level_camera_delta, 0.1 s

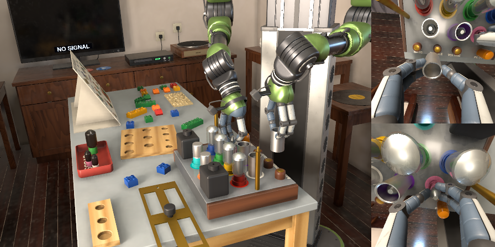R 120 479 1017, 0 100 -1, -52 0 85, 8, tips 0 -11 143, 12 12 145, -12 15 144. L 228 406 911, 0 100 -1, -29 0 96, 27, tips 0 23 145, 12 -21 146, -12 -22 145. Base. Camera 570, -2 38 93, 100 6 0

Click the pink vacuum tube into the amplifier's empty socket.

R500506503501500500492t500531480i500476488m500475489 L499500499500500500485t500467484i500528487m500527488 B500500500
